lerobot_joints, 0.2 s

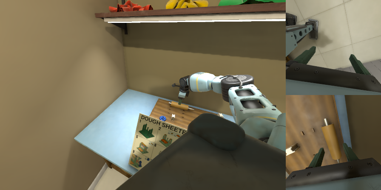R joints 102 69 -117 58 97 -62 -39, 447 -679 916, 7 -14 -99, 47 -87 15, 60. L joints -5 15 -27 38 -159 18 -171, 14 323 417, -1 0 -100, 2 100 0, 110. Torso joints 503. Base. Camera 105 -49 1443, 67 -46 -59, -57 -82 0
{"right_j1.pos": 101.6, "right_j2.pos": 69.1, "right_j3.pos": -117.4, "right_j4.pos": 58.4, "right_j5.pos": 97.4, "right_j6.pos": -61.8, "right_j7.pos": -39.0, "right_grip.pos": 55, "left_j1.pos": -5.4, "left_j2.pos": 15.4, "left_j3.pos": -26.8, "left_j4.pos": 38.1, "left_j5.pos": -159.3, "left_j6.pos": 17.8, "left_j7.pos": -170.6, "left_grip.pos": 100, "t1.pos": 503.0, "forward.pos": 0.0, "left.pos": 0.0, "turn_left.pos": 0.0}

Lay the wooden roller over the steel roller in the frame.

{"right_j1.pos": 101.0, "right_j2.pos": 68.9, "right_j3.pos": -117.4, "right_j4.pos": 58.2, "right_j5.pos": 97.6, "right_j6.pos": -61.3, "right_j7.pos": -39.1, "right_grip.pos": 55, "left_j1.pos": -5.4, "left_j2.pos": 15.4, "left_j3.pos": -26.8, "left_j4.pos": 38.1, "left_j5.pos": -159.3, "left_j6.pos": 17.7, "left_j7.pos": -170.6, "left_grip.pos": 100, "t1.pos": 503.0, "forward.pos": 0.0, "left.pos": 0.0, "turn_left.pos": 0.0}
